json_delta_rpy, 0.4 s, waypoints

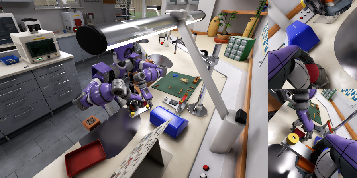R 486 -276 133, 4 -3 -100, 32 95 -1, 59, tips 15 10 124, 24 83 125, 6 86 125, -10 43 56. L 459 -108 35, 0 1 -100, -96 28 1, 53, tips 15 -13 124, 24 -78 125, 6 -84 125, -10 -43 56. Base. Camera 889 -764 690, -54 64 -54, 78 63 -2

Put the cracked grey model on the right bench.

{"right": {"position": {"x": -0.3, "y": 0.0, "z": 1.6}, "grip": 0.46, "thumb": {"thumb_x": 3.6, "thumb_y": 38.0, "thumb_z": -9.0}, "index": {"index_x": -3.1, "index_y": -20.2, "index_z": -3.0}, "middle": {"middle_x": 1.0, "middle_y": -19.0, "middle_z": -3.1}, "ring": {"ring_x": 0.0, "ring_y": 0.1, "ring_z": 0.0}}, "left": {"position": {"x": 0.1, "y": 0.0, "z": -12.2}, "rotation": {"roll": -0.1, "pitch": -0.3, "yaw": 0.1}, "grip": 0.40, "thumb": {"thumb_x": 2.1, "thumb_y": -29.4, "thumb_z": -6.4}, "index": {"index_x": -1.3, "index_y": 14.8, "index_z": -2.3}, "middle": {"middle_x": -0.6, "middle_y": 15.0, "middle_z": -3.0}, "ring": {"ring_x": 0.0, "ring_y": 0.0, "ring_z": -0.1}}, "base": {"forward": -0.2, "left": -0.1, "turn_left": 0.0}}
